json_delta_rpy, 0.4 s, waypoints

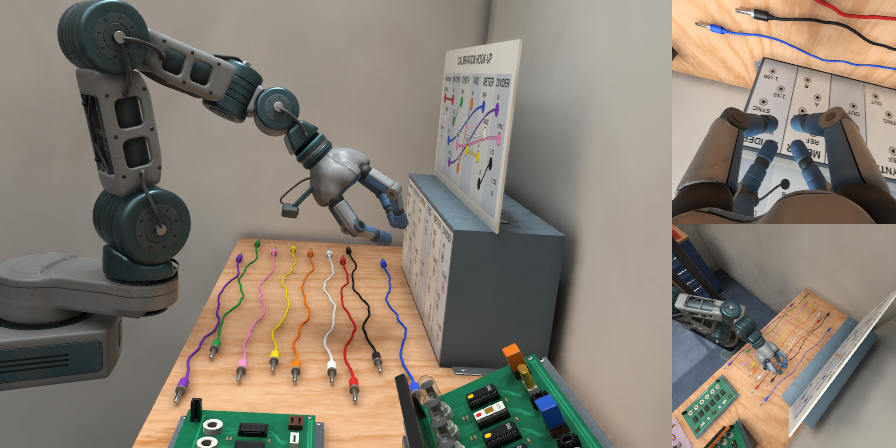R 582 -156 202, 66 -34 -67, 69 63 36, 30, tips 0 -24 157, 25 0 157, 0 25 157, -25 0 157. Base. Camera 87 -1054 447, 40 89 -23, 92 -39 6

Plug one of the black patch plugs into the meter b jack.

{"arm": {"position": {"x": -8.5, "y": -34.4, "z": -34.4}, "rotation": {"roll": 3.2, "pitch": -2.7, "yaw": -28.5}, "thumb": {"thumb_x": 0.0, "thumb_y": 0.1, "thumb_z": 0.2}, "index": {"index_x": -0.9, "index_y": 0.0, "index_z": 0.0}, "middle": {"middle_x": 0.0, "middle_y": -0.9, "middle_z": 0.0}, "ring": {"ring_x": 0.9, "ring_y": 0.0, "ring_z": 0.0}}, "base": {"forward": 0.2, "left": 0.0, "turn_left": 0.0}}
